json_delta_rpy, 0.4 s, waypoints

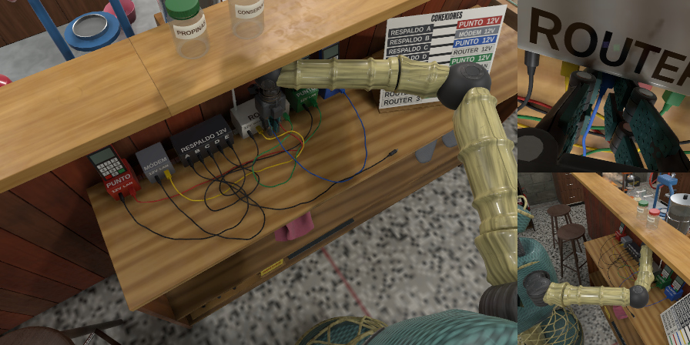R 830 -216 49, -2 0 -100, -11 -99 0, 14. Base. Camera 293 190 958, 40 -26 -88, -59 -81 -3

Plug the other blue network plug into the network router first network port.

{"arm": {"position": {"x": -1.7, "y": 0.2, "z": -1.4}, "rotation": {"roll": 0.0, "pitch": -0.6, "yaw": -0.1}, "grip": 0.00}, "base": {"forward": 0.1, "left": 0.0, "turn_left": 0.0}}
